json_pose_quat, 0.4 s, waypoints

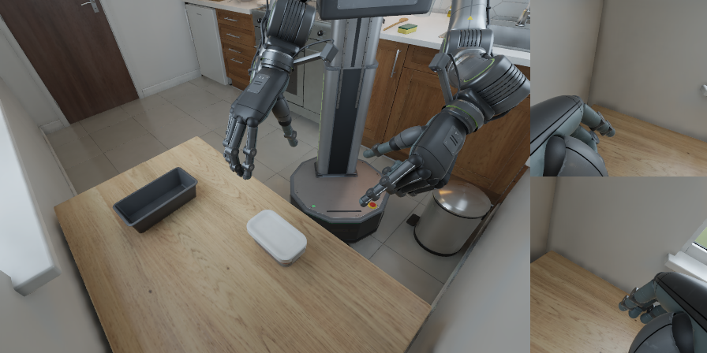R 763 -337 335, 10 10 -99, 71 -70 0, 114, tips 18 -13 147, 25 124 148, 5 125 149, -15 125 145, -33 123 122. L 811 -149 320, -19 -71 -68, -97 25 0, 83, tips 18 13 147, 18 -124 148, 8 -52 89, -13 -47 82, -26 -46 73. Camera 1202 -302 680, -73 -8 -67, -5 100 -7
{"right": {"position": [0.763, -0.337, 0.335], "rotation": [0.027, -0.920, -0.385, -0.067], "gripper": 0.114, "thumb": [0.018, -0.013, 0.147], "index": [0.025, 0.124, 0.148], "middle": [0.005, 0.125, 0.149], "ring": [-0.015, 0.125, 0.145], "little": [-0.033, 0.123, 0.122]}, "left": {"position": [0.811, -0.149, 0.320], "rotation": [0.315, 0.561, -0.726, 0.242], "gripper": 0.083, "thumb": [0.018, 0.013, 0.147], "index": [0.018, -0.124, 0.148], "middle": [0.008, -0.052, 0.089], "ring": [-0.013, -0.047, 0.082], "little": [-0.026, -0.046, 0.073]}}

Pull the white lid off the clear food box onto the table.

{"right": {"position": [0.764, -0.338, 0.322]}, "left": {"position": [0.811, -0.148, 0.307], "index": [0.019, -0.124, 0.148], "ring": [-0.012, -0.048, 0.079], "little": [-0.025, -0.046, 0.071]}}
